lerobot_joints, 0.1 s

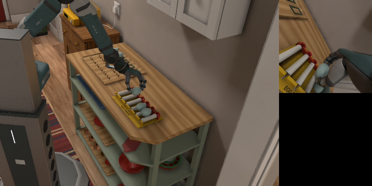R joints 79 36 118 -16 -30, 164 -536 110, -27 -20 -94, 57 -82 1, 51, tips 16 14 124, 21 80 125, 4 80 125. Torso joints 633. Base. Camera -1063 -580 976, 81 1 -59, 6 -100 6
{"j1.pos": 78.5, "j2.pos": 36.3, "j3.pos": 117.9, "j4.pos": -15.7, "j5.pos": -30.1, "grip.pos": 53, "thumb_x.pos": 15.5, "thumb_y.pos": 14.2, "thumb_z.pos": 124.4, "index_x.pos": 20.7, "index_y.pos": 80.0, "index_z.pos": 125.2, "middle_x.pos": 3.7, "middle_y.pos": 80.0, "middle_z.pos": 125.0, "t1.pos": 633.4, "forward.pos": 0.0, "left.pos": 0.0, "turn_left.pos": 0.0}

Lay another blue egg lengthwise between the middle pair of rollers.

{"j1.pos": 80.3, "j2.pos": 38.8, "j3.pos": 117.4, "j4.pos": -17.8, "j5.pos": -32.0, "grip.pos": 37, "thumb_x.pos": 15.3, "thumb_y.pos": 22.1, "thumb_z.pos": 123.7, "index_x.pos": 21.1, "index_y.pos": 75.0, "index_z.pos": 125.4, "middle_x.pos": 4.0, "middle_y.pos": 77.3, "middle_z.pos": 125.3, "t1.pos": 633.4, "forward.pos": 0.0, "left.pos": 0.0, "turn_left.pos": 0.0}
